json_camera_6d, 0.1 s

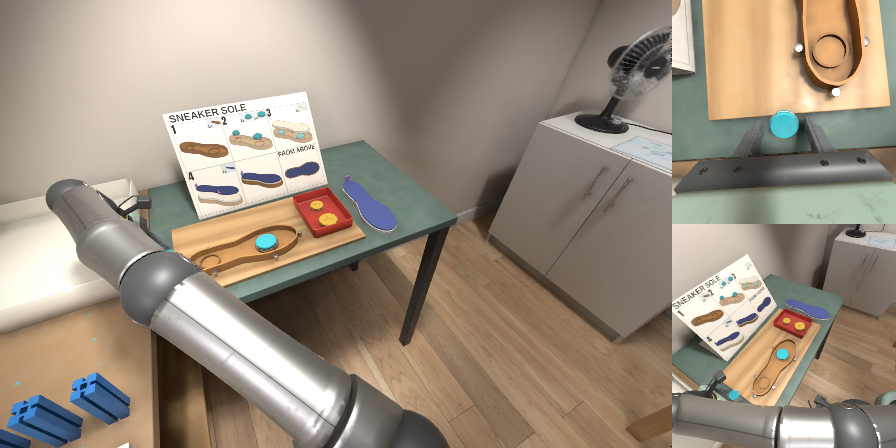R -430 78 741, 37 57 74, 44 59 -67, 56. Camera 572, 0 -75 -66
{"arm": {"position": [-0.430, 0.078, 0.741], "rotation": [0.819, -0.573, 0.033, 0.441, 0.592, -0.674], "gripper": 0.056}}

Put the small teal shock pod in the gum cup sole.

{"arm": {"position": [-0.430, 0.078, 0.741], "rotation": [0.819, -0.572, 0.034, 0.441, 0.592, -0.674], "gripper": 0.008}}
